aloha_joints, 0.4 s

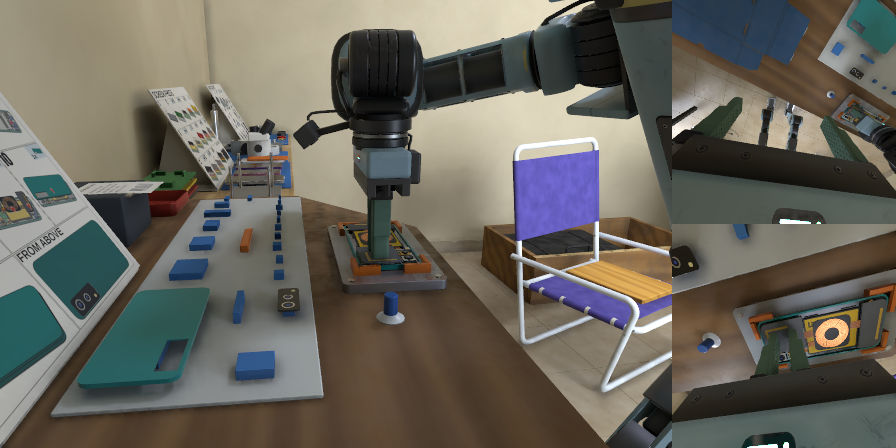R joints 102 53 -70 124 81 -99 83, 433 -229 31, 0 0 -100, -26 -97 0, 14. L joints 140 19 -74 86 -75 112 -108, 500 73 284, 0 0 -100, 0 -100 0, 110. Torso joints 320. Base. Camera 669 261 226, -33 -90 -30, -94 35 -1
[2.436, 0.330, -1.291, 1.500, -1.302, 1.952, -1.880, 1.00, 1.773, 0.923, -1.230, 2.156, 1.408, -1.723, 1.445, 0.13, 0.320, 0.000, 0.000, 0.000]

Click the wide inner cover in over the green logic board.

[2.436, 0.331, -1.291, 1.501, -1.301, 1.953, -1.879, 1.00, 1.781, 0.920, -1.222, 2.158, 1.420, -1.735, 1.445, 0.13, 0.320, 0.000, 0.000, 0.000]
